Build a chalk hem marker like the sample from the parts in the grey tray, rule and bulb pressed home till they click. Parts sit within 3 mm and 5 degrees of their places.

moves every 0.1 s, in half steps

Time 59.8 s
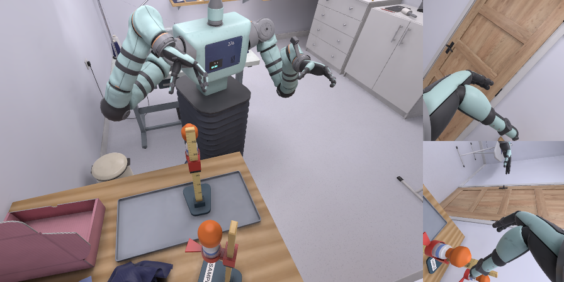C545 R481581384505577436600495503080t513493604i518585606m503586605e416606399 L581591409463505407407501537081t513510603i518411604m503411605e591652495

hold
hold
hold
hold
hold
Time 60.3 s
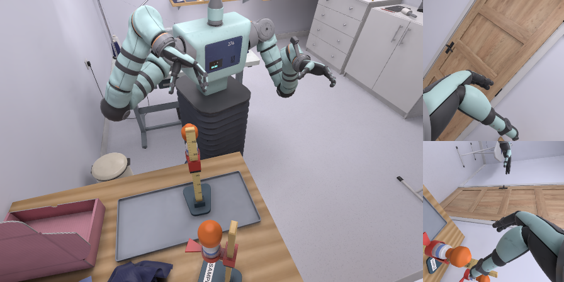C545 R481581384506577436600495503080t513493604i518585606m503586605e417606399 L581591409463504407407501537081t513510603i518411604m503411605e591652495

done
